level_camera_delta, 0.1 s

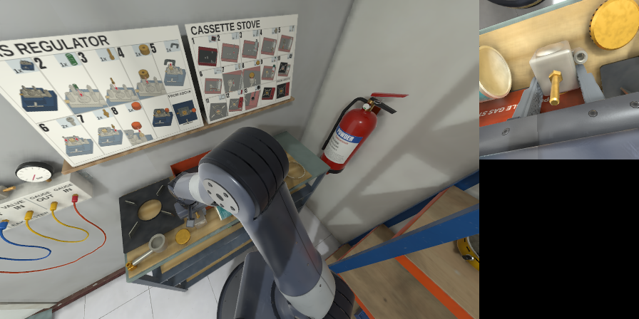R -173 647 267, 0 100 0, -86 0 -51, 47. Base. Camera 1497, 0 75 67, 100 0 0

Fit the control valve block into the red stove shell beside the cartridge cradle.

R501487500500500500488
